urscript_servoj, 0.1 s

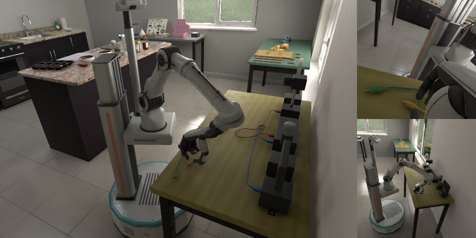R joints 48 31 85 -60 123 135, 305 -432 15, -15 -19 -97, -78 63 0, 10, tips 24 44 155, 25 89 156, 9 61 105, -14 57 94, -30 56 84. Torso joints 396. Base. Camera 325 -1231 681, -8 87 -49, 100 7 -4
servoj([0.8446, 0.5408, 1.4833, -1.0459, 2.1539, 2.3551])
rq_move(236)
set_thumb([0.024, 0.044, 0.155])
set_index([0.025, 0.089, 0.156])
set_middle([0.009, 0.061, 0.105])
set_ring([-0.014, 0.057, 0.094])
set_little([-0.030, 0.056, 0.084])
set_torso([0.396])
set_base([0.000, 0.000, 0.0000])

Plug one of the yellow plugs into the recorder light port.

servoj([0.8490, 0.5433, 1.5105, -1.0301, 2.0989, 2.3697])
rq_move(243)
set_thumb([0.024, 0.046, 0.155])
set_index([0.025, 0.084, 0.156])
set_middle([0.009, 0.062, 0.105])
set_little([-0.031, 0.056, 0.084])
set_base([0.000, 0.000, 0.0002])
